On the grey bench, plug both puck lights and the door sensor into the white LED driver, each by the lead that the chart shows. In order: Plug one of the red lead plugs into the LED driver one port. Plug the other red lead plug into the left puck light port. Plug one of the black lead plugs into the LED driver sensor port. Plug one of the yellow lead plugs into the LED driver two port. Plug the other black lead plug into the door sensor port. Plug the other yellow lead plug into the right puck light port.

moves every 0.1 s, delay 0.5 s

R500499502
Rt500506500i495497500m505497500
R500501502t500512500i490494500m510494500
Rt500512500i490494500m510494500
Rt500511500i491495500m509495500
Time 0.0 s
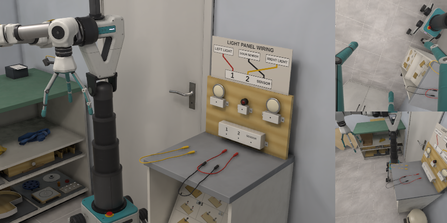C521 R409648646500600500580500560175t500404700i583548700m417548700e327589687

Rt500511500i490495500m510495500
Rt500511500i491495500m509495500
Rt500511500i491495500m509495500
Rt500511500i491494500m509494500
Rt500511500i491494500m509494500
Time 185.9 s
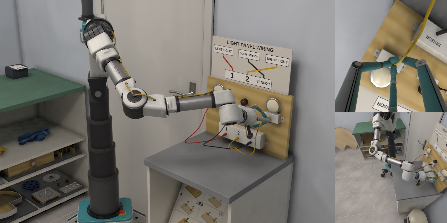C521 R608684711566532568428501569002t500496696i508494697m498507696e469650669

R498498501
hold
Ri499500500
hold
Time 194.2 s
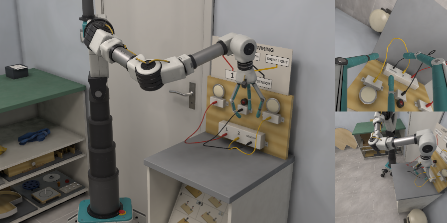C521 R584667686515598515427501569069t500458700i535520700m465520700e483620665

hold
hold
hold
hold
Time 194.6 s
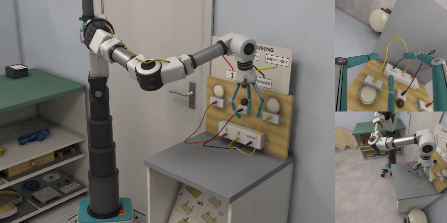C521 R584667686515598515427501569069t500458700i535520700m465520700e483620665

done
